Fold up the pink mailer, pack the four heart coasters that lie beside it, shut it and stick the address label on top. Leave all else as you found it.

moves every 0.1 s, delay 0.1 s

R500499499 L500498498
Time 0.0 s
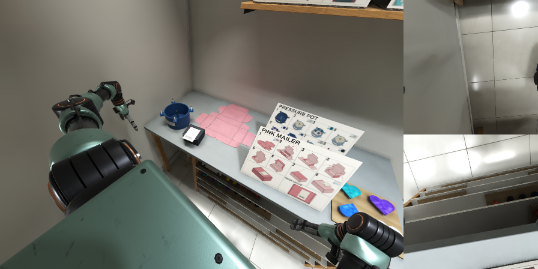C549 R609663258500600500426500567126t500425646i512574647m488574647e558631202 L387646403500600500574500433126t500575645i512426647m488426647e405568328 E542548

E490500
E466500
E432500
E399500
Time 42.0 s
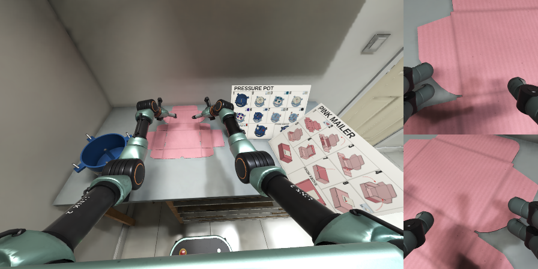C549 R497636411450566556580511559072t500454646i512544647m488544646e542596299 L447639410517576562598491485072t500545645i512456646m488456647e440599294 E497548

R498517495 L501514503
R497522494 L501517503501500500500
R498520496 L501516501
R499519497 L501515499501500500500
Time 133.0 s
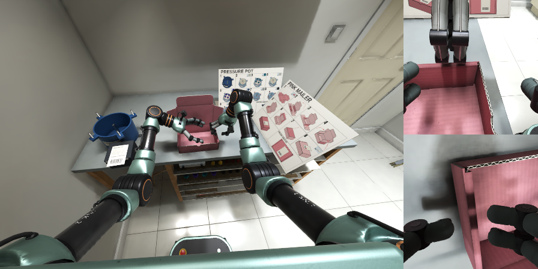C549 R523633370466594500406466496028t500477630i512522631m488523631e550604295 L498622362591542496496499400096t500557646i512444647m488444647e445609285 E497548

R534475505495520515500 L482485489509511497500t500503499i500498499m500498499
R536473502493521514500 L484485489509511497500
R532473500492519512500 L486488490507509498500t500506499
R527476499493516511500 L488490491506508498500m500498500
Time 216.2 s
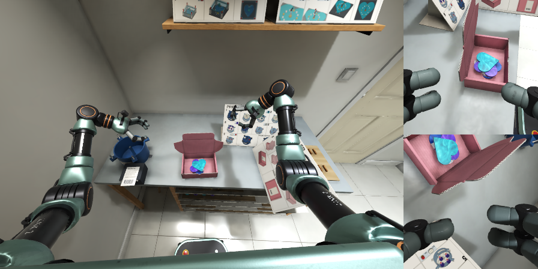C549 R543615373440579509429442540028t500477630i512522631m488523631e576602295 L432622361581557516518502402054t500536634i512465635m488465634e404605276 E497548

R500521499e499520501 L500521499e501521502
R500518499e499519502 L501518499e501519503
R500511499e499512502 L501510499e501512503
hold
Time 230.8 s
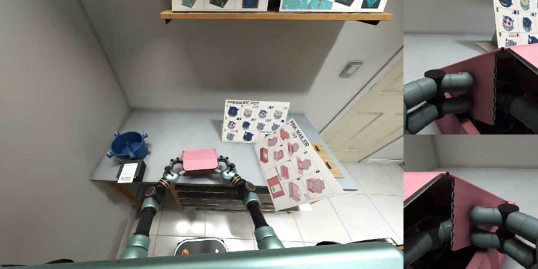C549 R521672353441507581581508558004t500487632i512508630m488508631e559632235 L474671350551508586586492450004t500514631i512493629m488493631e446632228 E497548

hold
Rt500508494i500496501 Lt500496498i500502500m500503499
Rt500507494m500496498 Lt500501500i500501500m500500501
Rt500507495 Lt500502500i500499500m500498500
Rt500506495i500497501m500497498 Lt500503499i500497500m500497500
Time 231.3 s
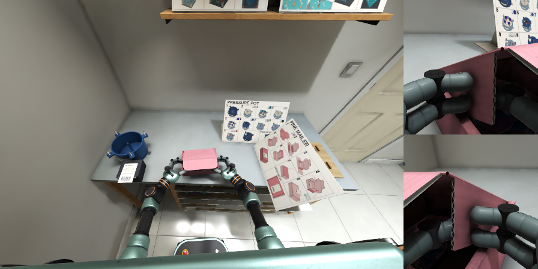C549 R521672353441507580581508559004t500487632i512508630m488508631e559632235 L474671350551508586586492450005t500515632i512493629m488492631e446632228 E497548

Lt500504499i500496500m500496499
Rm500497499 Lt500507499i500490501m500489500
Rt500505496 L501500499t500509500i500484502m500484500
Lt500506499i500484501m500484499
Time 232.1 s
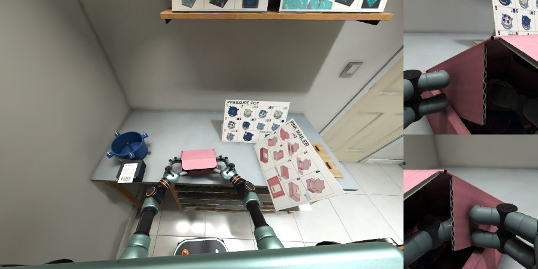C549 R520671353441507580580507559004t500487631i512507631m488508631e559632235 L474671350551508586586493449034t500525630i512475631m488473630e446632228 E497548

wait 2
Rm500498500
hold
L500499498
L500498495
L500498490
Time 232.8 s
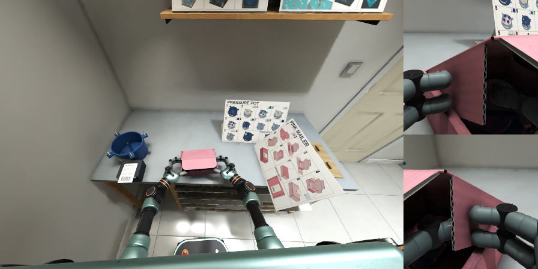C549 R520671353441507580580507559004t500487631i512507631m488508631e559632235 L474671350551508586586493449032t500525630i512476630m488476630e446632228 E497548

L499497484
L497497477
L494497472501500500500
L488497475501501502500
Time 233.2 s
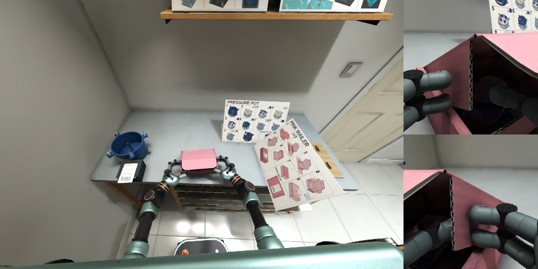C549 R520671353441507580580507559004t500487631i512507631m488508631e559632234 L474671344551509586586493449032t500525630i512476630m488476630e446632222 E497548

L480495483502503505500t500502499i500499500m500499500
L477493492504508510500t500509501i500490503m500490503
L479491497507513517500t500512507i500482514m500482514
L485490501509516522500t500515514i500487513m500487513
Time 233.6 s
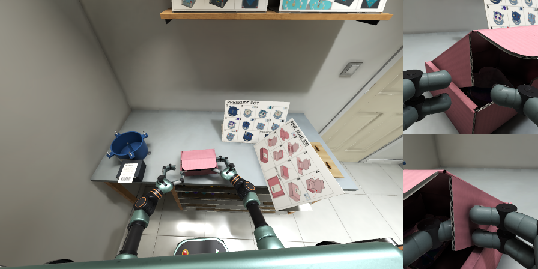C549 R520671353441507580580507559004t500487631i512507631m488508631e558632235 L467669337555510583583501445037t500528630i512474631m488473631e439631216 E497548

L489491503509517523500t500512512
L491492503508517523500i500497503m500497503
L492491503509517523500
L493491503509518523500m500498501
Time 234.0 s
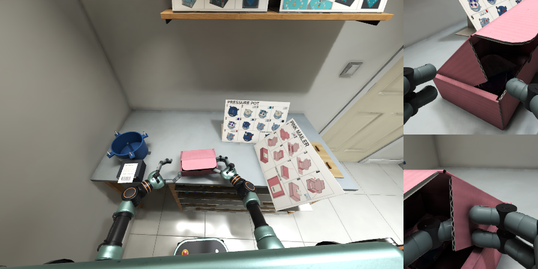C549 R520671353441508580580507559004t500487631i512507631m488508631e559632235 L462666337569522568559536428068t500544645i512459645m488459644e426630222 E497548

L494491505510519522500
L496493506510518521500
L498493507511519521500
L500494507511520520500
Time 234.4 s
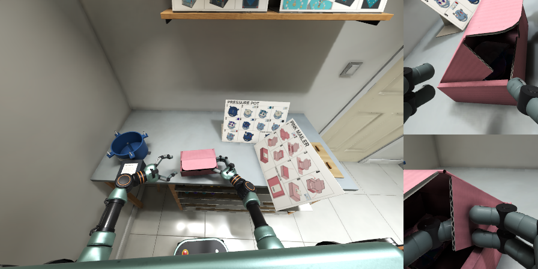C549 R520671353441508580581507559004t500487631i512507631m488508631e559632235 L460663339576535555529558424070t500544644i512458645m488457645e421630228 E497548

L502495509511521519500
L504495510512521517500
L507495511512522516500
L509497511512522516500
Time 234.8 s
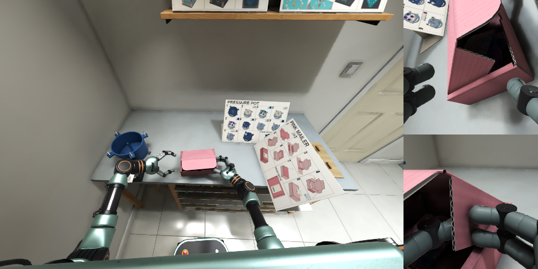C549 R520671353441508580581507559004t500487631i512507631m488508631e559632234 L460662342578548539489573432070t500544644i512458645m488457645e421629240 E497548

L510497512512523516500
L510497511512523515500
L511497512512523514500
L513498512512522514500
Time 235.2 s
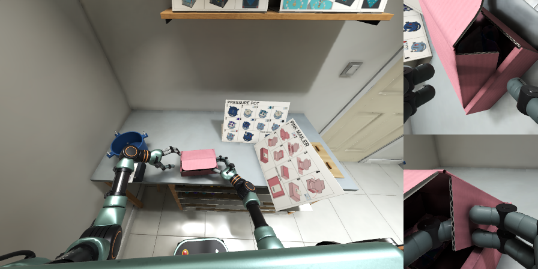C549 R520671353441508580581507559004t500487631i512507631m488508631e559632234 L464661347576560523454576455070t500544644i512458645m488457645e426627254 E497548

L516500512511521514500
L520503511509516511500
L525506509505509506500
L520506505
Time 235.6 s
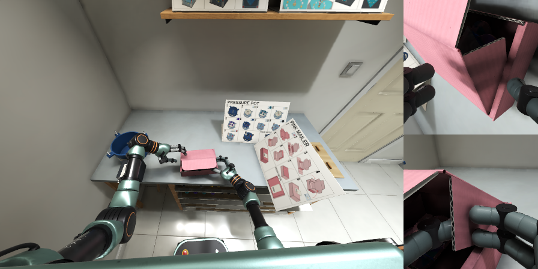C549 R520671353441508580581507559004t500487631i512507631m488508631e559632234 L470662352569571512431570483070t500544644i512458645m488457645e435623265 E497548

L510503501
hold
L500499499
hold
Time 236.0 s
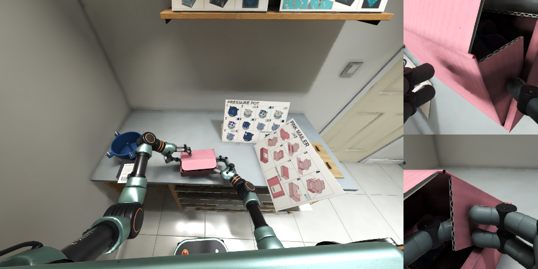C549 R520671353441508580581507559004t500487631i512507632m488508631e559632234 L475664353568572511429569486070t500544644i512458645m488457645e439623267 E497548

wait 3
L500499500
Lt500499500
hold
hold
L500505496500499500500
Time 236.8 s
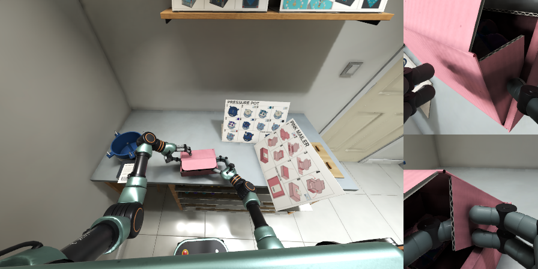C549 R520671353441508580580507559004t500487631i512507632m488508631e559632234 L475664354568572511429569486070t500544644i512458645m488457645e439622267 E497548

L500511494500498500500
L500513494
L501512497
L502514498
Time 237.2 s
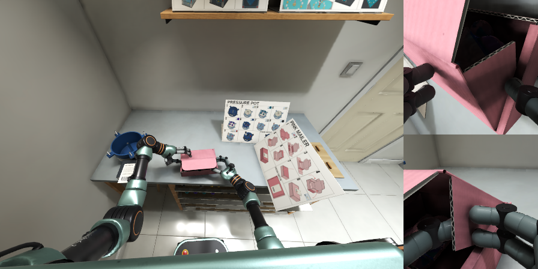C549 R520672353441508580581507559004t500487631i512507632m488508631e559632234 L475667353568572513429569485067t500541644i512457645m488457645e439623266 E497548

L503516498t500504501
Lt500507501
L505513498t500511502i500507500
Lt500514503i500509501
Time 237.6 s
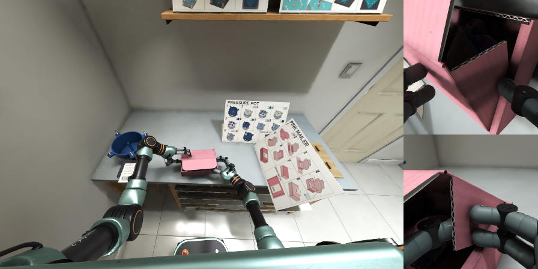C549 R520672353441508580581507559004t500487631i512508632m488508631e559632236 L475669354568573513429569485063t500535642i512451645m488457645e439623267 E497548

L506511498500500499500t500516503i500510500
Lt500518503i500511500
Lt500519503i500512500
Lt500520502
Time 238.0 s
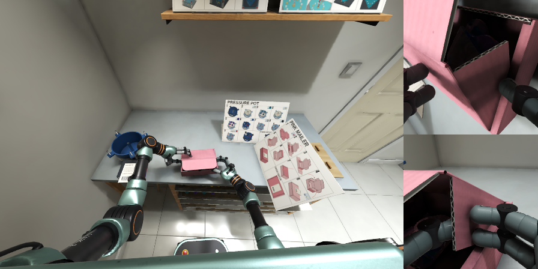C549 R520672353441508580581507559004t500487631i512508632m488508631e559632236 L475668354567573513429569485064t500536642i512453645m488457645e439623267 E497548

R501500501500500500500 L505513498t500521502i500512500
Lt500522501i500512500
R500501501 Lt500522501i500513500
Lt500523501
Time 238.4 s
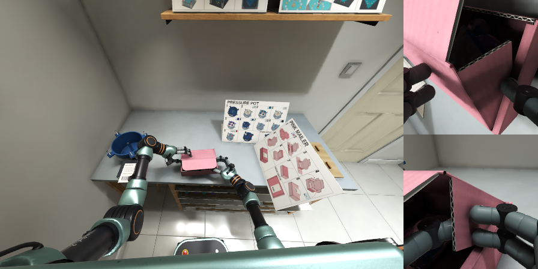C549 R520672353441507580581507559004t500487631i512507632m488508631e559632236 L475668354567573514429569485065t500538643i512455645m488457645e440623267 E497548

Lt500523501i500512500
Lt500523501
Lt500523501
Lt500524500
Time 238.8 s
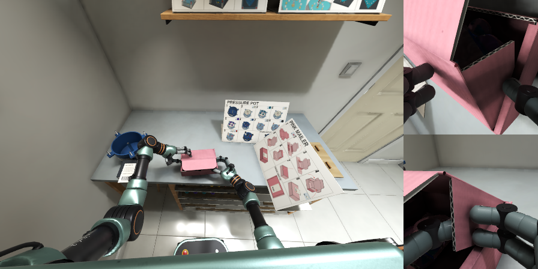C549 R520672353441507580581507559004t500487631i512508632m488509631e559632236 L475668354567573514429569485065t500540643i512457645m488457645e440623267 E497548

hold
Lt500524500
Rt500503498i500498500m500498500
Rt500501500i500499500m500499500
Rt500499500i500501500m500501500
Rt500498500i500503500m500503500 Lt500525500i500509499
R500501502t500496499i500504500m500504500
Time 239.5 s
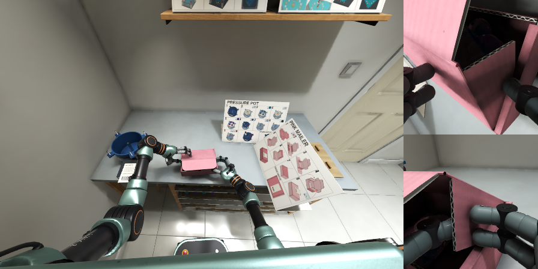C549 R520672353441507580581507559005t500486632i512508632m488509632e559632236 L475668354567573514429569485065t500540643i512458646m488457645e440623267 E497548

Rt500495499i500507500m500506500 Li500507499
Rt500489498i500514499m500513499
R500501501t500492499 Li500505499
Lt500526499i500504499
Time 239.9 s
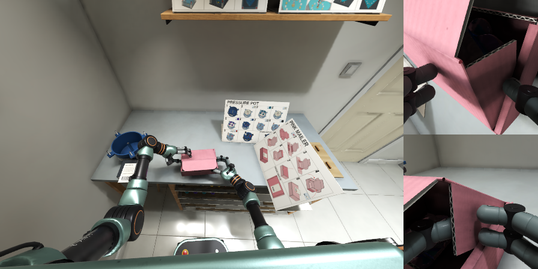C549 R520672353441507580580507559019t500480631i512516632m488516631e559632236 L475668354567573514429569485064t500540643i512461645m488457645e440623267 E497548

Rm500503500 Li500503499
Rt500500499 Lt500527499i500502500
hold
Li500501500
R499499502
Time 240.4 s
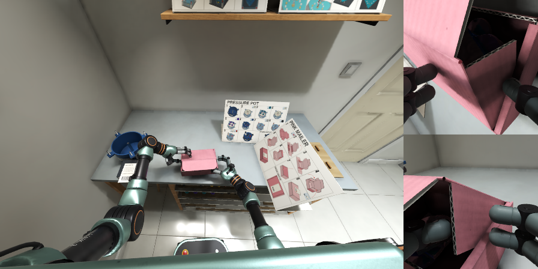C549 R520672353441507580581507559032t500475629i512524631m488523631e559632236 L475668354567573514429569485064t500540643i512460645m488457645e440623267 E497548

R499498502 Lt500528499i500500501
R499498502 Li500499501
R499500501
R500500499 Li500499500
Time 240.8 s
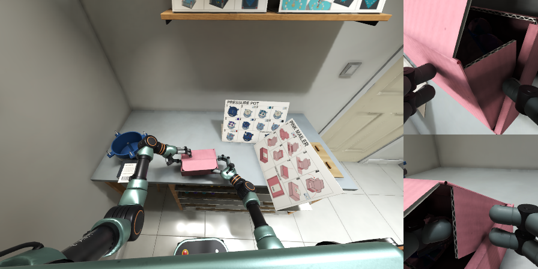C549 R520671353441507580581507559032t500475629i512524631m488523631e558632236 L476668354567573514429569486064t500540643i512459646m488457645e440623267 E497548

R501499494 Lt500529498
R502498488
R504499482 Li500499500
R508499477 Lt500530498
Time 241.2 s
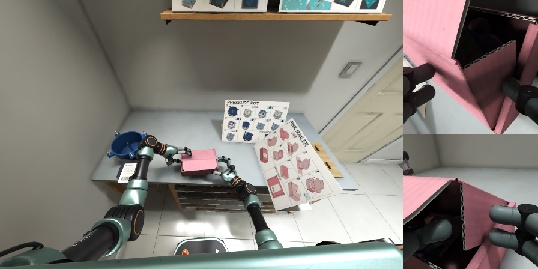C549 R520671350441508580581507559032t500475629i512524631m488523631e559632233 L476668354567573514429569486065t500539643i512458645m488457645e440623267 E497548

R513498477500499499500
R521494484501496498500
R526489491501492494500t500495501i500505500m500506500
R522483496501486488500t500489504i500514507m500514507 Li500499499
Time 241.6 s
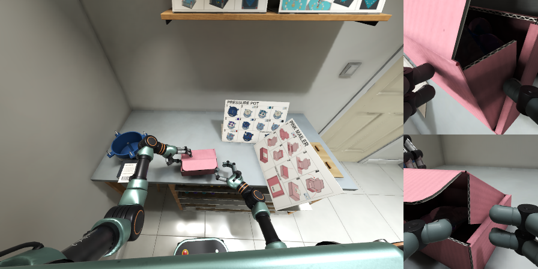C549 R527669342438508578579505562032t500475629i512524631m488524631e564631224 L476668354567572514429569486066t500540643i512458645m488457645e440623267 E497548

R515480498502480483500t500486510i500514511m500514511 Lt500530498
R509479499503477482500t500487512 Lt500530499i500499500
R505479500503476481500i500506506m500506506
R501480502503476481500
